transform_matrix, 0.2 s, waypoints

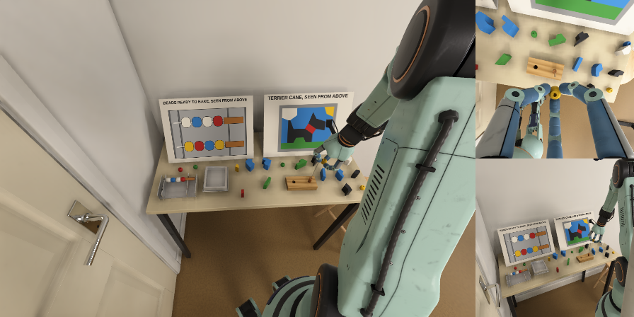R 313 -339 954, 25 -7 -97, -68 -72 -12, 17, tips 0 -16 146, 15 8 146, -14 8 145. Base. Camera 42 173 1519, 58 -31 -75, -47 -88 0
matrix: 0.684 -0.685 0.251 0.313 -0.692 -0.718 -0.073 -0.339 0.230 -0.124 -0.965 0.954; gripper: 0.017; thumb: 0.000 -0.016 0.146; index: 0.015 0.008 0.146; middle: -0.014 0.008 0.145
base: 0.000 0.000 0.000

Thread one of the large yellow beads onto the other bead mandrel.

matrix: 0.680 -0.687 0.255 0.333 -0.694 -0.716 -0.076 -0.344 0.235 -0.125 -0.964 0.936; gripper: 0.001; thumb: 0.000 -0.010 0.144; index: 0.009 0.004 0.144; middle: -0.009 0.004 0.143
base: -0.001 0.000 0.000
